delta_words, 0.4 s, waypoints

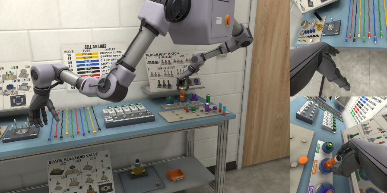R 253 419 1605, 1 100 1, -99 1 16, 21, tips 14 22 124, 23 71 126, 5 44 74, -11 40 66, -27 38 59. L -431 381 963, 32 93 -19, 78 -37 -51, 96, tips 15 12 123, 26 -105 124, 5 -106 125, -16 -106 122, -40 -102 103. Base. Camera 1402, -1 28 96, 100 3 0

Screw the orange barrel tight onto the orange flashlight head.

R left 5 up 2 near 2 tipnear 1 ccw 41 open 1t500500500i500501500m500500500r500500500l500500499 L right 0 tipaway 0 B500500500
